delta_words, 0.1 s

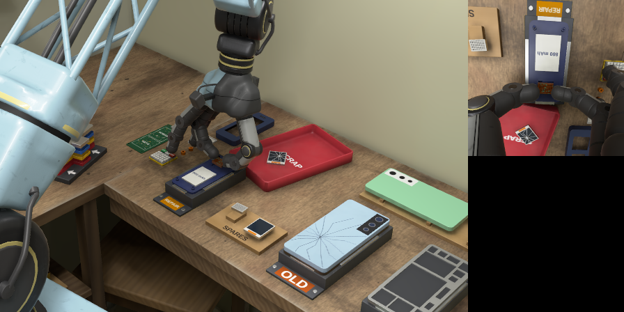R -11 765 1195, -13 98 -12, -73 -1 69, 16, tips 0 -21 158, 30 94 176, 0 18 160, -30 95 176. Camera 806, 1 53 85, 100 -2 0

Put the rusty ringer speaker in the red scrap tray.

R up 9 close 14t500510495i500500500m500485492r500500500
